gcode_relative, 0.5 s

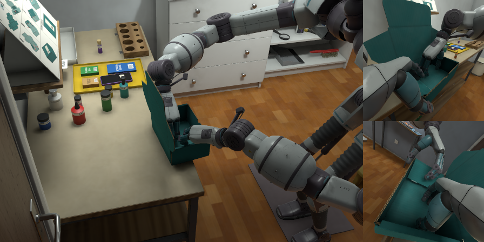R 761 -64 823, 0 0 -100, 5 100 0, 54, tips 21 20 153, 30 96 154, 5 94 154. L 677 58 868, -13 -51 -85, -93 35 -7, 84, tips 21 -6 153, 30 -110 154, 6 -111 155. Base. Camera 1041 1092 1913, -20 -73 -66, -97 25 2

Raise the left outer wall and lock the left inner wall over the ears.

T1 G91 G1 X0.0 Y0.0 Z0.0 A0.0 B0.0 C0.0 S39.1
T1 M100 (thumb) -0.1 1.4 -0.2
T1 M100 (index) 0.0 -1.4 -0.2
T2 G91 G1 X17.3 Y21.9 Z-7.2 A19.8 B-6.8 C-35.7 S82.2
T2 M100 (middle) -0.4 1.1 -0.1
